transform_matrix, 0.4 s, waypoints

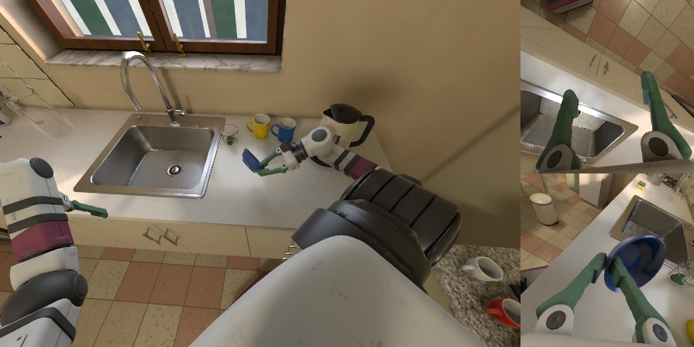R 375 -289 144, 44 77 -46, 88 -48 3, 4. L 562 212 139, 0 0 -100, 0 100 0, 100. Camera 105 -49 622, 44 -39 -81, -66 -75 0
right matrix: 0.195 0.876 0.441 0.375 0.418 -0.481 0.771 -0.289 0.887 0.034 -0.460 0.144; gripper: 0.004
left matrix: -1.000 0.001 -0.001 0.562 0.001 1.000 0.001 0.212 0.001 0.001 -1.000 0.139; gripper: 0.100

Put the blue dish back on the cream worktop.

right matrix: 0.042 0.933 0.356 0.310 0.748 -0.265 0.608 -0.299 0.662 0.241 -0.709 0.113; gripper: 0.000
left matrix: -1.000 0.001 0.000 0.562 0.001 1.000 0.001 0.212 0.000 0.001 -1.000 0.139
